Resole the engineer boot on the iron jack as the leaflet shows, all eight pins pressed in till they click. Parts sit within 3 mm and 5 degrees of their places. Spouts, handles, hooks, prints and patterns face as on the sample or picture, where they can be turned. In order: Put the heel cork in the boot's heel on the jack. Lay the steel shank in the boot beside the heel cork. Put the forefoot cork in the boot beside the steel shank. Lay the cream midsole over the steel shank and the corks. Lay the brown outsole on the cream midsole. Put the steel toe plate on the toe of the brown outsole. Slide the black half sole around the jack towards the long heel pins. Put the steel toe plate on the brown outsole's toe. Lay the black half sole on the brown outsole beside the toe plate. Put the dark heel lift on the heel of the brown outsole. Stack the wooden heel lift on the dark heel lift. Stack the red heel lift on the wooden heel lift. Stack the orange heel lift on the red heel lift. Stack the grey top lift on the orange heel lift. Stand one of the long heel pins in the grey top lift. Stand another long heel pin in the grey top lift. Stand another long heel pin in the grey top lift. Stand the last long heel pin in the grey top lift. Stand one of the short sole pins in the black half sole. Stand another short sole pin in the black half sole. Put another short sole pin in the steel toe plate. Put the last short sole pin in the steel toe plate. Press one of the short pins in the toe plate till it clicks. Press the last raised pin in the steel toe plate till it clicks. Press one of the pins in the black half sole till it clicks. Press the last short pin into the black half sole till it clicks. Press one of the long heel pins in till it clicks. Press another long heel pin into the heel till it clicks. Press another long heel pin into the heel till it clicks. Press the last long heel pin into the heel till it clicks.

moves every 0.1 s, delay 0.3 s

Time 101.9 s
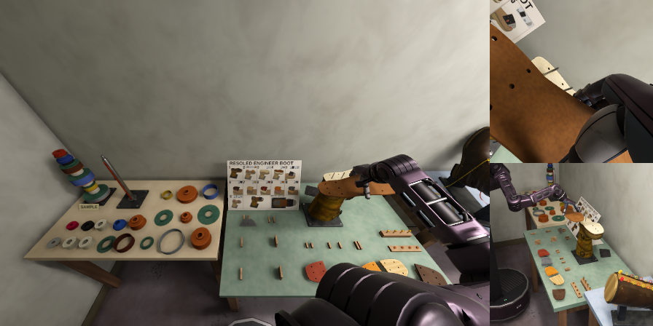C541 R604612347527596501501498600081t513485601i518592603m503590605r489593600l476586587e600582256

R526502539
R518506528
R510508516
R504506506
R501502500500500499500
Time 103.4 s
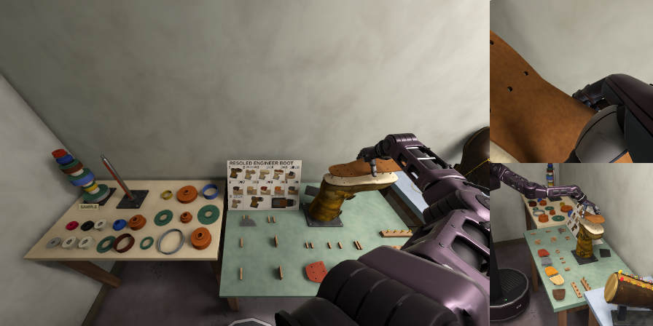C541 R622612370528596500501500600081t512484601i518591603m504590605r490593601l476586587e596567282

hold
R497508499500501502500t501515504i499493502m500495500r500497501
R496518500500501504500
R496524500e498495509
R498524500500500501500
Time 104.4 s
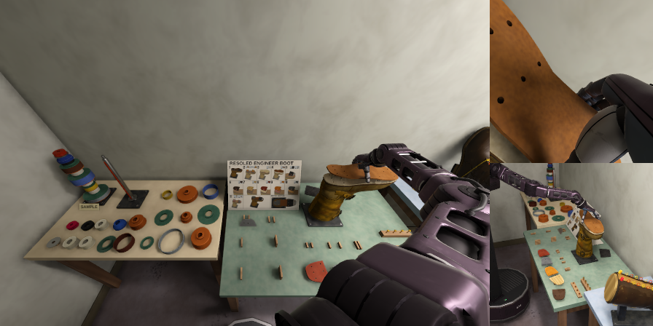C541 R622622372524597501502499600081t510485601i515592602m503590604r489594600l476586587e595565286

hold
R501504497498500500500
R502496497497500500500
R502491497
R500486497498499500500t500518505
R499487496t497518504m499496501
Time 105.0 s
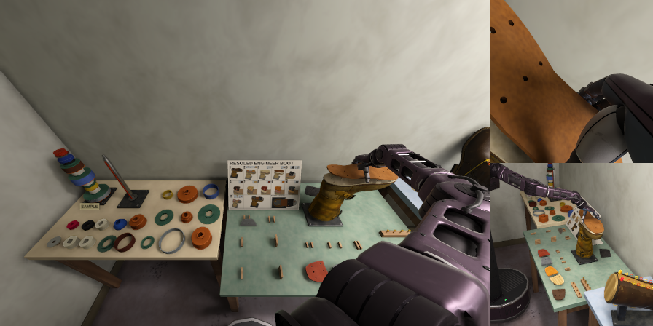C541 R622622372524597500502499600081t510486602i516594602m503591604r489595600l476586587e595565287

R498493496500500500500
hold
hold
hold
R498498499t497518504m501496500
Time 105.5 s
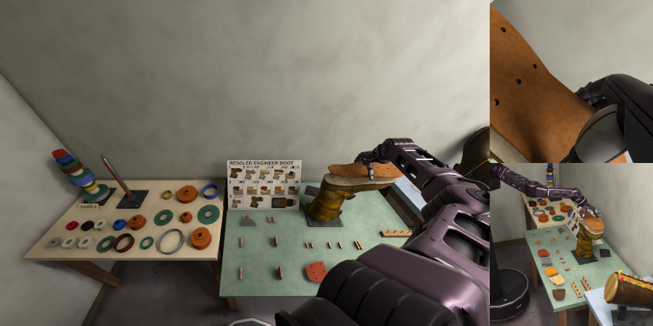C541 R622618370524597497502502600081t512486602i517593602m504591604r489595600l476586587e595566284

hold
R498497499
hold
hold
hold
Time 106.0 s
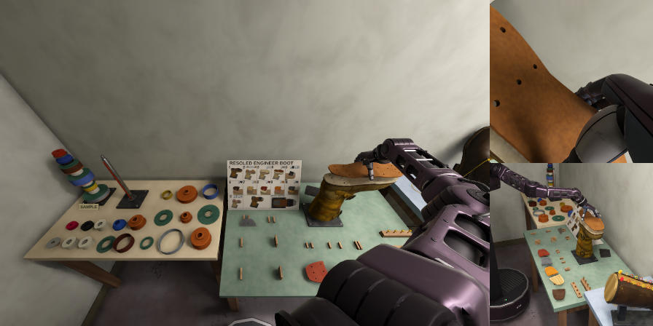C541 R622618370524597497502502600081t511487602i517593603m504591604r489595600l476586587e595566284

R496500498501500494500
R494503498501500490500
R495512498501500492500
R497521499t500517504i499490503r501495502
R499521499
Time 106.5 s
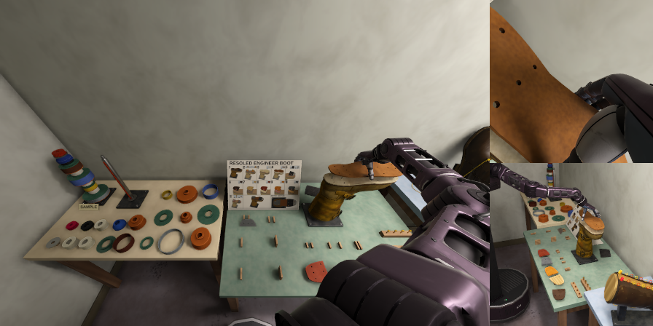C541 R622618370526596498502502600081t510487602i517593603m504591604r489595600l476586587e595566283

R499514499
R498506499e498494505
hold
hold
hold
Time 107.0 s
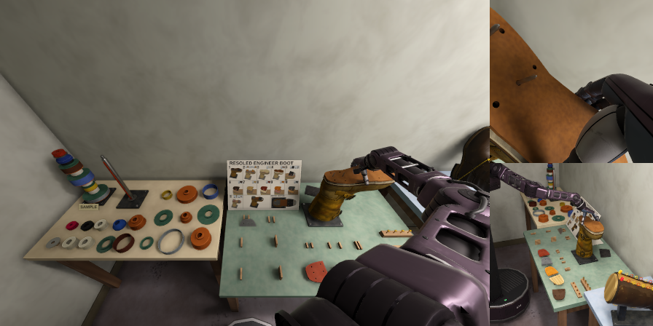C541 R621626370533594499502501600081t511486602i517592603m504591604r490595600l476586587e595566284

hold
Rt500509503i499496502m500498501r500498501
Rt500499500i500499500m500499500r500501500
Rt500498499i500502499m500502499r500502499l500502499
Rt500496497i500505497m500504497r500504497l500504498
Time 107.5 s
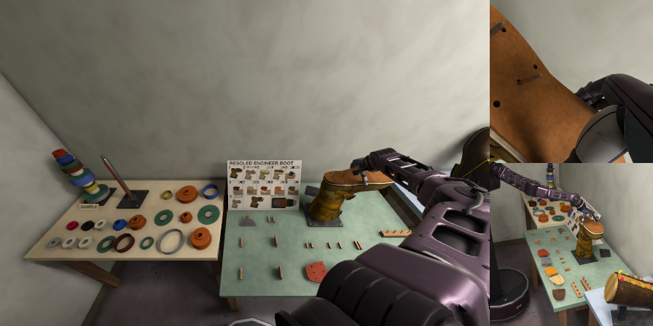C541 R621627371533594499502500600081t511486602i517592603m504592603r490594600l476586587e595565285

Rt500497498i500504497m500505497r500505497
Ri500504497m500502499l500503498
Ri500503497
Ri500504496
Rl499502498
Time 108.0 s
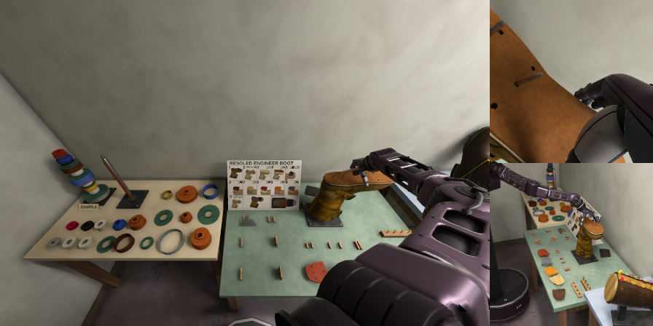C541 R621627370533594499502501600081t511481599i517595602m504596601r490599598l476588586e595565285

Ri500502498m500501500r500499500l500505496
Rt501500500i500501500
Ri500499501m500502500r500499500
Rt502501500r500499500
Ri501499500m500501499
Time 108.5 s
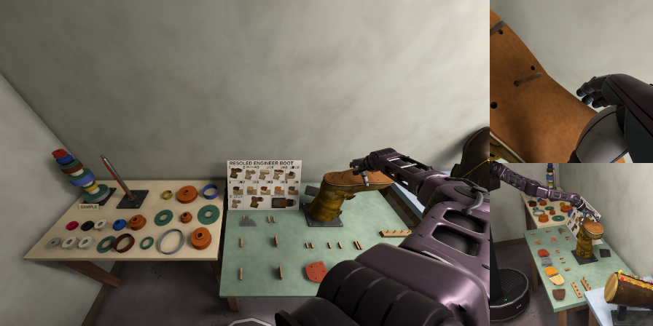C541 R621627370533594499502501600081t511480599i517599599m504596601r490600597l476590584e595565285

R498493498
R498483498
R499476498
R500476498
R499483498
R498492499
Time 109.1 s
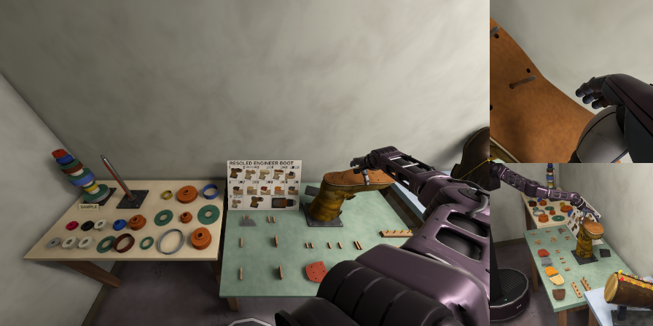C541 R621624370533594499502501600081t513481599i518597599m504598600r490598597l477591583e595566283

hold
hold
R499499499
R497498499t500501501m500501500r500499501
R488494496500498500500t500505502i500498501m500499500
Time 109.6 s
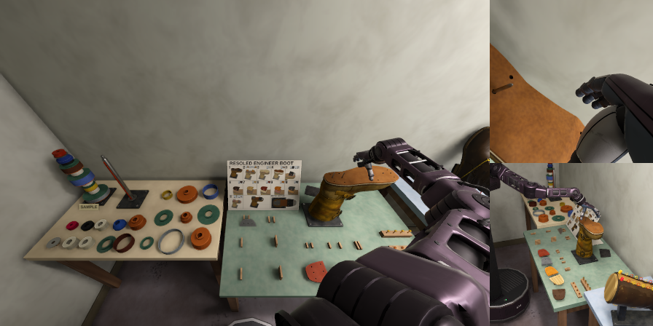C541 R621617370533594499502501600081t513482599i518597599m504598600r490598597l477591583e596567282

R477490494501496499500t500501501i499500500m500501500
R463488490502493499500t500505502i500498501m500499501
R452489488502490498500t500509503i500496502m500497501
R446494486503488498500t500499499i500501499m499500500e505509483
R444500487503486498500i500501500m500499500e503509486
